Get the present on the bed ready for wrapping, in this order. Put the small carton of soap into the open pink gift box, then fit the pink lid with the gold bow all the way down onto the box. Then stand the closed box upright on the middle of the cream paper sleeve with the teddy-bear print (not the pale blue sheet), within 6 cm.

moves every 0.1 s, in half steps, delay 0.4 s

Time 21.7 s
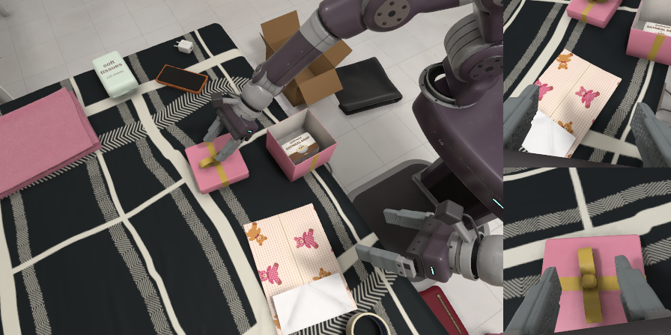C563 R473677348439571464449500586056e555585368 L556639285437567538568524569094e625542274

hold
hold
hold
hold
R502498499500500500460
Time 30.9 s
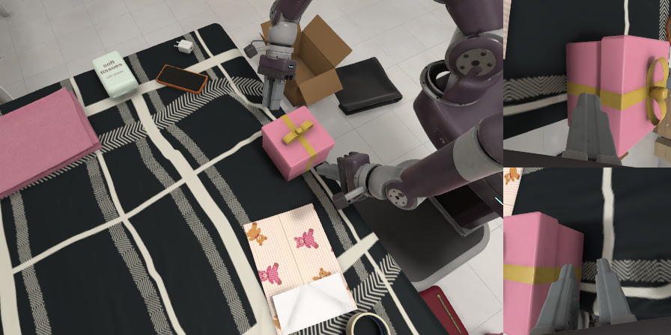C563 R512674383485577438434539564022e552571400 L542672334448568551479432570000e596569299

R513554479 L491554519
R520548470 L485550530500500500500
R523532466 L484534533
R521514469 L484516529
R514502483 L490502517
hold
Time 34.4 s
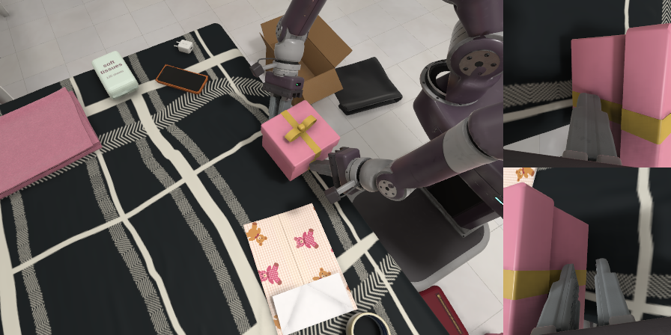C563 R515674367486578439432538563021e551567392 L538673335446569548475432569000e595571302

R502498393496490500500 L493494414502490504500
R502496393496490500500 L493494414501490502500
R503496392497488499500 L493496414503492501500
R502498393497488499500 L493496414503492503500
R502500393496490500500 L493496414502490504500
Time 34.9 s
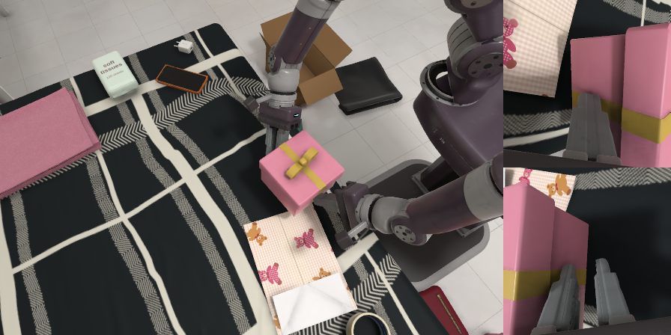C563 R513673341492578438427538557021e548566375 L538672311443569544470432567000e595568287

R502500393496490500500 L493498414501490502500
R502502394495488498500 L492502416501492502500
R504518407495490498500 L493518427501492502500
R505538426496490500500 L494534446503492501500
R505546452 L494542470503494501500
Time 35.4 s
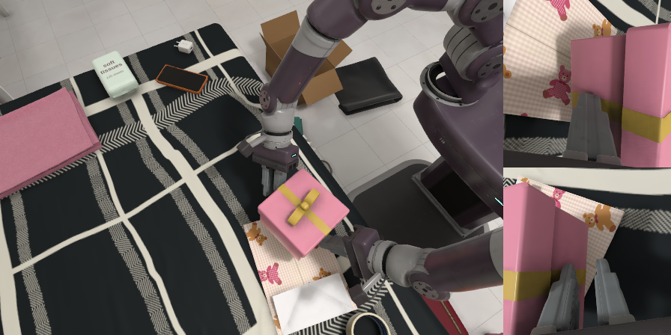C563 R511673311497578438423538551021e546568354 L539672284439569538464432564000e596568268

R508546473497494499500 L496544491501496502500
R509538485497494499500 L496536502501496502500
R509528490 L495524504
L494510507502498504500
R508504494
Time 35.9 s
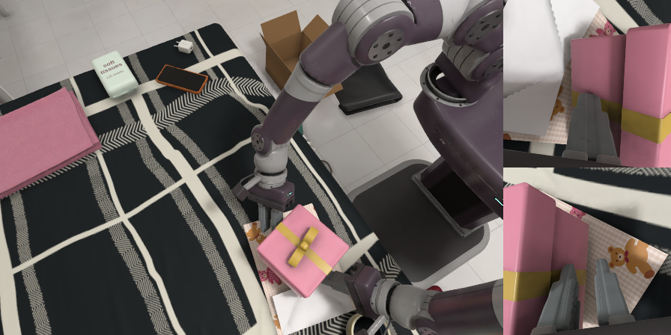C563 R510683296502578438420538546020e543578344 L539681271437569535460433562000e595576259

R511502495497498499500
L492498506
hold
hold
R498492505 L508490494
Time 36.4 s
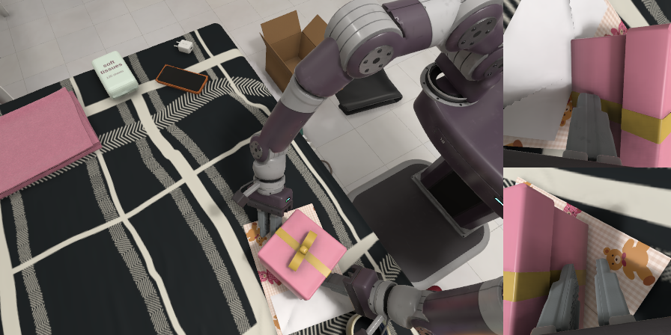C563 R510686295502578437419538544021e542582344 L539685271436569533459432561000e594580259

R486482519 L523478483
R483460531 L538460477
R492440538 L547442478
R503426538 L551428482
R511422535 L551422487
R511428530 L545426489
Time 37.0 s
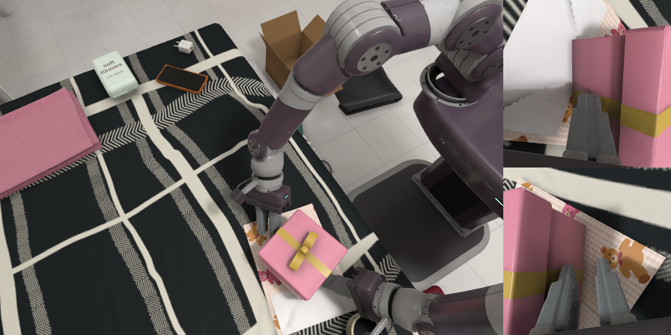C563 R508685297503577437419539544022e541581345 L541683269435568534460432561000e596578257

R511438526 L540438492
R509452520 L532452493
R506464515 L524464494
R503478507 L513480499
hold
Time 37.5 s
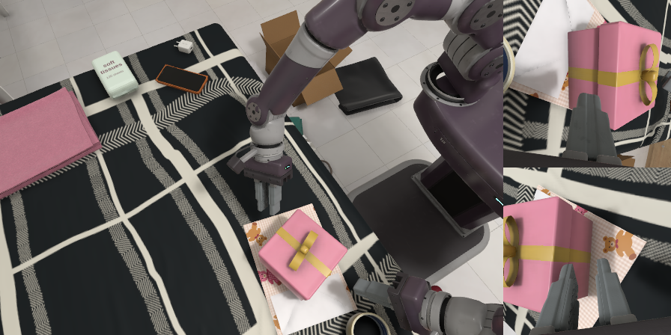C563 R509665307503577436419539544022e548564354 L555663264435568533460432561000e611558255

hold
hold
hold
hold
hold
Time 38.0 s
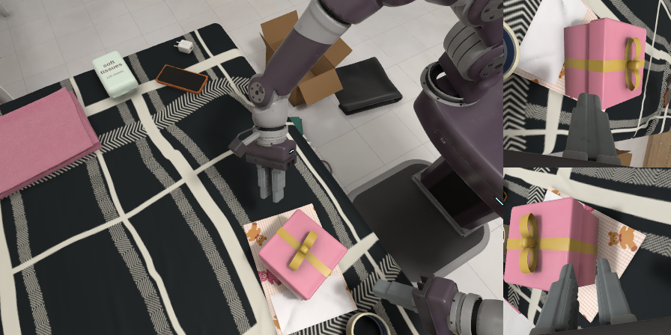C563 R510659310503577437419539543022e550560355 L559658264435568534460432561000e615553256

hold
hold
hold
hold
hold
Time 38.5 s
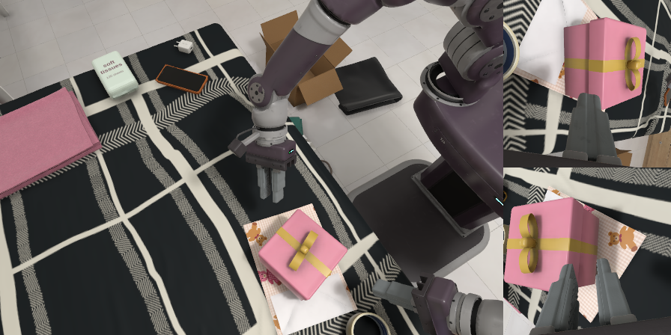C563 R510659310503577437419539543022e550560355 L559658264435568534460432561000e615553256

hold
hold
hold
hold
hold
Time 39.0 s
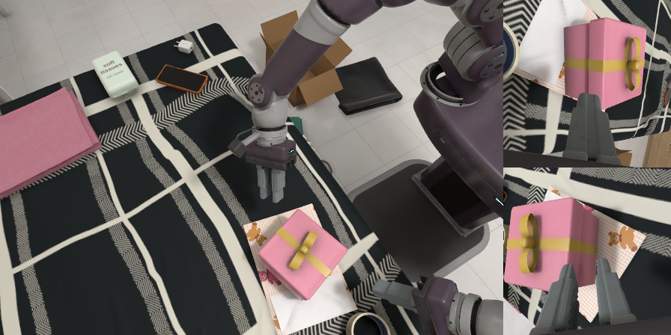C563 R510659310503577437419539543022e550560355 L559658264435568534460432561000e615553256

done
